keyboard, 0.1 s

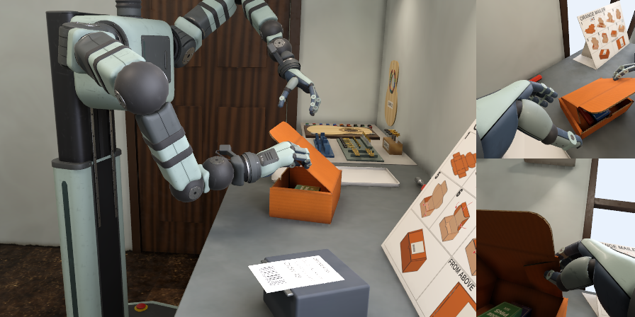R 140 258 994, 69 41 60, 65 -70 -29, 0, tips 12 34 103, 20 46 104, 4 48 102, -10 50 101. L 159 164 1221, -28 81 -52, -93 -11 34, 72, tips 12 3 104, 18 -81 105, 4 -82 105, -10 -82 102. Base. Camera 390, 0 25 97, 100 -1 0

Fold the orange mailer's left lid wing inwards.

L> d3 s22 j1 x1
